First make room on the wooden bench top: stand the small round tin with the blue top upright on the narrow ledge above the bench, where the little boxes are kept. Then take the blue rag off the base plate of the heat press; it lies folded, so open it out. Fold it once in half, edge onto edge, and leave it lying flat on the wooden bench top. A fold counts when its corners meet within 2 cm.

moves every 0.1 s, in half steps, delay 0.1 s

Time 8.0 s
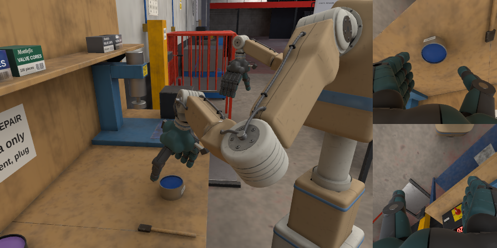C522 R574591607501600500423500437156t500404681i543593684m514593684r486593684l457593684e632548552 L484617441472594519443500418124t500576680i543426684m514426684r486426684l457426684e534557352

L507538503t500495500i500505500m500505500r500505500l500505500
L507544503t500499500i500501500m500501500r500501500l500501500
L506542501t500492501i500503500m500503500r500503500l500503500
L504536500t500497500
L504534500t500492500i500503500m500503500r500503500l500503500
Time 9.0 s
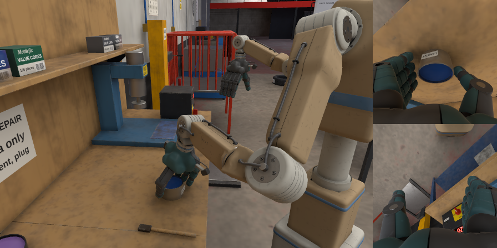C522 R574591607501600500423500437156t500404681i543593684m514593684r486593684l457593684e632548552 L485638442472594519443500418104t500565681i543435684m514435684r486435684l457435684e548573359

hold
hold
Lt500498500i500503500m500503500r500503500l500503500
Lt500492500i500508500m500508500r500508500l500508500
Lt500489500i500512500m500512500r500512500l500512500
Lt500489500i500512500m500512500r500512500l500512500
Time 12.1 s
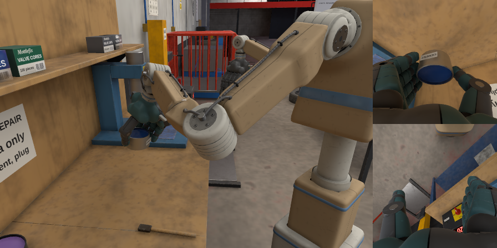C522 R574591607501600500423500437156t500404681i543593684m514593684r486593684l457593684e633548552 L450593464464590526442500418079t500555680i543450683m514450683r486450683l457450683e512552375

L459402525504500506500
L466398519504500506500
L474394512
L480390508503500504500
L487390505
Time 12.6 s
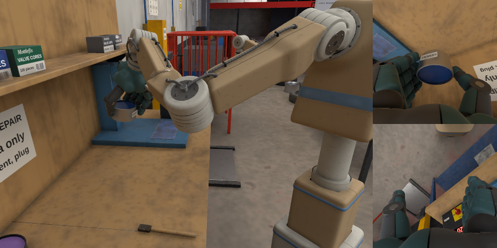C522 R574591607501600500423500437156t500404681i543593684m514593684r486593684l457593684e633548552 L440568469461588528442500419079t500555680i543450683m514450683r486450683l457450683e504541381

L493390501501500503500
L494388499500500504500
L494390499
L496390500503500504500
L496388498
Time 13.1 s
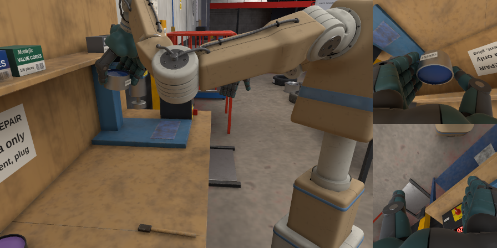C522 R574591607501600500423500437156t500404681i543593684m514593684r486593684l457593684e633548552 L437539470460587529442500419079t500555680i543450683m514450683r486450683l457450683e497525386

L494390499
L485394499
L454420504
L422452509498498499500
L404482512496498498500
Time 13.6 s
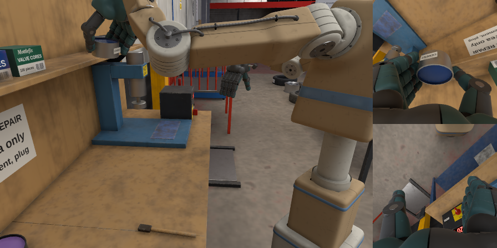C522 R575591607501600500423500437156t500404681i543593684m514593684r486593684l457593684e633548552 L429514471460587530442501419078t500555680i543450683m514450683r486450683l457450683e492513399

L402498511496498498500
L416502509
L433500506496498503500
L445500505496498503500
L458504504497498501500
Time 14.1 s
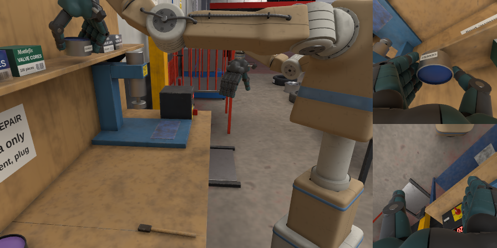C522 R574591607501600500423501437156t500404681i543593684m514593684r486593684l457593684e633549552 L404514474464589527442501419078t500555680i543450683m514450683r486450683l457450683e491501422

L468510502497498501500
L484518501496500500500
L501526498496500500500
L511524496
L512514493497498501500
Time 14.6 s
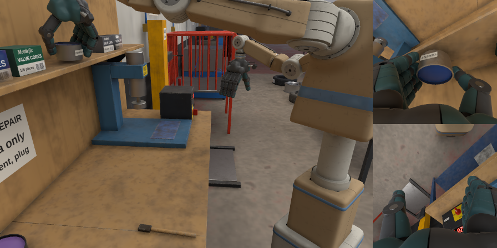C522 R574591607501600500423500437156t500404681i543593684m514593684r486593684l457593684e633549552 L397519475467591525442501419078t500555680i543450683m514450683r486450683l457450683e495484434

L514502493
hold
hold
hold
Lt500493500i500504500m500504500r500504500l500504500
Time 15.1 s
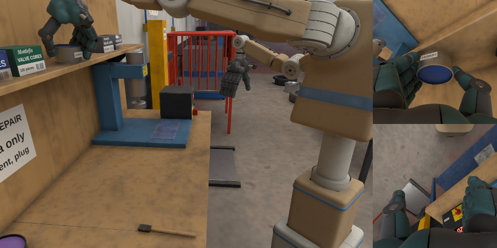C522 R574591607501600500423500437156t500404681i543593684m514593684r486593684l457593684e633549552 L396520475466591524442500418078t500555680i543450683m514450683r486450683l457450683e497480435

Lt500501500i500501500m500501500r500501500l500501500
L520500494i500499500m500499500r500499500l500499500
Lt500501500i500498500m500498500r500498500l500498500
Lt500501500i500497500m500497500r500497500l500497500
Lt500502500i500497500m500497500r500497500l500497500
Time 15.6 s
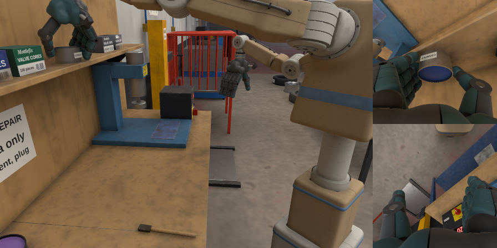C522 R574591607501600500423500437156t500404681i543593684m514593684r486593684l457593684e633549552 L396520475466591524442500418083t500557680i543449684m514449684r486449684l457449684e496480435

Lt500509500i500491500m500490500r500491500l500491500
Lt500514500i500488500m500488500r500488500l500488500
Lt500509500e500512504
hold
Lt500501500
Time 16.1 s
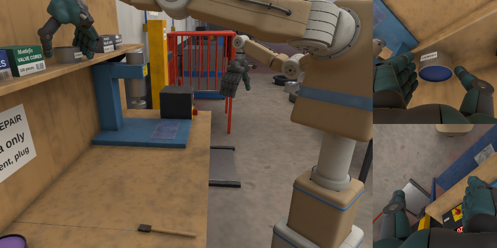C522 R574591607501600500423500437156t500404681i543593684m514593684r486593684l457593684e633549552 L396520475466591524442500418104t500567680i543437684m514437684r486437684l457437684e496481435

hold
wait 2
L523480493503500504500
L529464494504500506500
L538466489504500506500
L548468492505500504500
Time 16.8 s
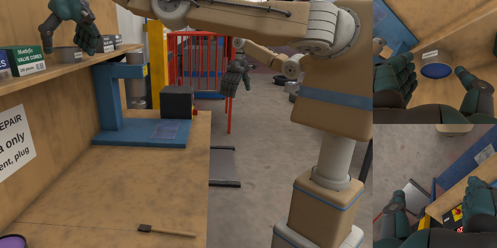C522 R574591607501600500423500437156t500404681i543593684m514593684r486593684l457593684e633549552 L398516475464590525442500418106t500567680i543436684m514436684r486436684l457436684e494490431

L555472491505500504500
L570482493
L582492490504500500500
L594496489
L604496487503502499500i500501500m500501500r500501500l500501500
